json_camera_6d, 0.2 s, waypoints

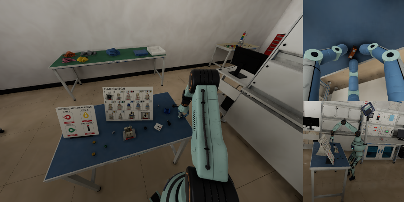R 274 138 933, 0 73 68, 64 -52 56, 26, tips 0 -21 146, 18 11 147, -18 11 147. Base. Camera 748, 0 -74 -68
{"arm": {"position": [0.274, 0.138, 0.933], "rotation": [-0.768, -0.435, 0.470, 0.640, -0.522, 0.563], "gripper": 0.026, "thumb": [0.000, -0.021, 0.146], "index": [0.018, 0.011, 0.147], "middle": [-0.018, 0.011, 0.147]}, "base": [0.000, 0.000, 0.000]}

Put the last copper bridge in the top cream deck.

{"arm": {"position": [0.273, 0.137, 0.934], "rotation": [-0.803, -0.402, 0.440, 0.596, -0.549, 0.587], "gripper": 0.026, "thumb": [0.000, -0.021, 0.146], "index": [0.018, 0.011, 0.147], "middle": [-0.018, 0.011, 0.146]}, "base": [0.000, 0.000, 0.000]}
